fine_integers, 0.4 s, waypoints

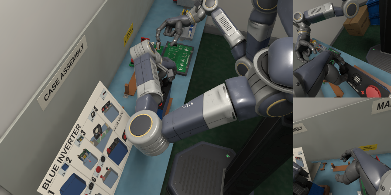R 411 -231 253, 20 74 -64, 97 -25 0, 50, tips 15 14 124, 24 79 125, 6 80 125, -10 40 66, -21 39 60. L 361 -47 202, 1 1 -100, 50 87 1, 32, tips 15 -23 124, 24 -71 125, 7 -70 125, -10 -40 66, -21 -39 60. Base. Camera 253 622 950, 16 -59 -79, -96 -29 2
41063,-23111,25291,-19462,-15022,-9103,4995,1487,1448,12420,2377,7924,12521,621,7964,12546,-981,4023,6584,-2110,3902,5975,36098,-4705,20193,8147,30293,165,3225,1499,-2325,12407,2382,-7056,12524,660,-7044,12489,-975,-3999,6603,-2105,-3888,5953,0,0,0

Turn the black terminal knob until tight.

41073,-23123,25269,-19467,-15024,-9100,4982,1498,1467,12416,2375,7937,12522,618,7969,12542,-987,4026,6523,-2082,3894,5980,35958,-4707,20102,-3981,31164,168,3203,1466,-2360,12410,2380,-7062,12522,663,-7050,12485,-982,-4010,6527,-2073,-3887,5950,3,0,0
